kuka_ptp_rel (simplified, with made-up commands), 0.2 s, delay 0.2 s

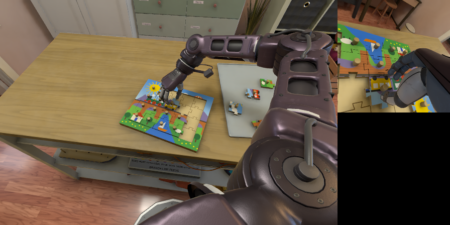R joints 84 70 -103 91 129 -61 -80, 431 -279 52, -4 3 -100, 10 99 3, 30, tips 12 18 104, 20 61 105, 5 60 105, -8 35 54, -18 33 49. Torso joints 620. Base. Head -34 55. Camera 110 -44 531, 47 -32 -82, -57 -82 0

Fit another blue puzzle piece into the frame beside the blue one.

PTP_REL {A1 0.83, A2 5.28, A3 0.21, A4 4.71, A5 -3.26, A6 3.96, A7 8.07}
GRIP(30.3)
SET_ring({ring_x 0.0, ring_y -1.0, ring_z 0.5})
